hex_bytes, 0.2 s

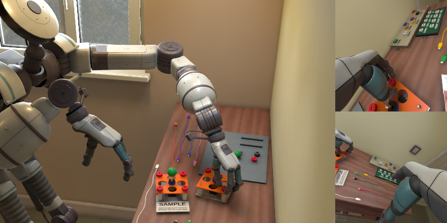R -170 741 1108, 0 100 0, 92 0 -40, 119, tips 21 -14 152, 30 130 154, 6 130 155. L 218 987 1358, 0 100 0, -65 0 76, 29, tips 22 -34 153, 34 -83 155, 9 -83 154. Base. Camera 1059, 0 45 89, 100 -1 0

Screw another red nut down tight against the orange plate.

80080080080080080000080080080080080080080080080080E8018017FE7F74C8C2780080080080080080080080E80A800800800
